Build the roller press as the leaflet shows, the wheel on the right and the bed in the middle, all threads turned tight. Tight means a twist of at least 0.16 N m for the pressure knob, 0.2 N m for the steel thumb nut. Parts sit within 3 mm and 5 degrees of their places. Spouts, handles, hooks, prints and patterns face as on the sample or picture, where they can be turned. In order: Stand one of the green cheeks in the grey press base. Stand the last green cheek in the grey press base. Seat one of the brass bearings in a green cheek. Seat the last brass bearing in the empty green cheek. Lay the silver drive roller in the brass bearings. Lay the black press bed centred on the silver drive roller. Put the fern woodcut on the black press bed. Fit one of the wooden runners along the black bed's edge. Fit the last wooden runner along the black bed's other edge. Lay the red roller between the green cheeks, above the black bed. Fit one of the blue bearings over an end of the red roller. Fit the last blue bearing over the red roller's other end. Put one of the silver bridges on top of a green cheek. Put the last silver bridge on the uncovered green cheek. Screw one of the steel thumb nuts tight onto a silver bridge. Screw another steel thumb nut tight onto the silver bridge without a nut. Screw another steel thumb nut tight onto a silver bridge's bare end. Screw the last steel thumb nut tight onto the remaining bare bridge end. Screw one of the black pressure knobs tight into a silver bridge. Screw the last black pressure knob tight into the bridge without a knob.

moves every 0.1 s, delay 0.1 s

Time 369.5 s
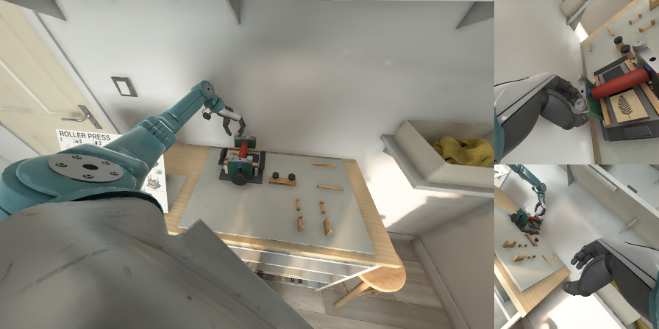C547 R625586260489588545479453586040t515519625i524574626m506574625e610556153 L486616405500600501403500476029t514472624i524429626m506427626e437569337 E541547

L518501500499500500500m501508499
L512501523i500501500m500503499
L499501531500499500500i500499500m500501500
L485500527t496497499
L481500510t493492498
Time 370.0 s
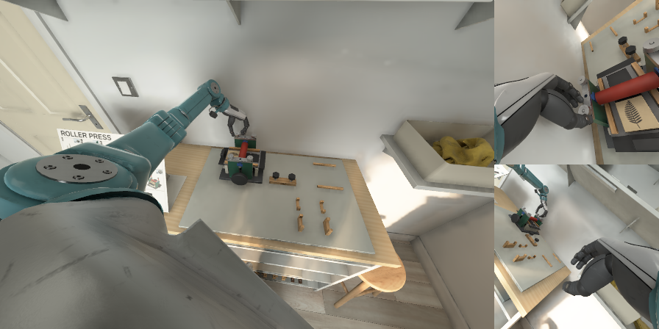C547 R625586260489588545479453586040t515519625i524574626m506574625e610556153 L490617411499600500403499475029t518478626i524434625m507434625e444567340 E541547

L484500489t498496499
L492500475501499500500t500499500
L506500469
L515501476i500509499
L520502493498500500500i499506499
